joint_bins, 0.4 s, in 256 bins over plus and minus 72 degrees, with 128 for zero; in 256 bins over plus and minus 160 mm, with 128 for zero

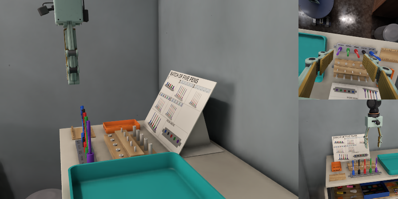R joints 43 25 111 -1 44 46, 518 -464 1105, -1 -1 -100, 100 1 -1, 95. Torso joints 152. Camera -449 -431 1223, 94 -28 -21, -29 -96 -1

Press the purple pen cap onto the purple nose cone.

125 126 126 128 132 132 227 128
